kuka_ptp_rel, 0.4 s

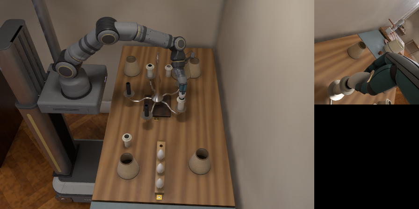R joints 3 41 18 78 127 -72 -67, 571 -25 230, 2 0 -100, 18 -98 1, 13, tips 13 22 105, 13 56 105, 5 38 58. Torso joints 591. Base. Camera 481 -927 1165, -2 65 -76, 100 4 1

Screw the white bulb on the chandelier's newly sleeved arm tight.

PTP_REL {A1 0.01, A2 -0.04, A3 0.00, A4 0.05, A5 0.00, A6 0.01, A7 0.01}
GRIP(18.6)
SET_thumb({thumb_x -10.7, thumb_y -9.1, thumb_z 1.5})
SET_index({index_x 6.4, index_y 8.7, index_z 1.6})
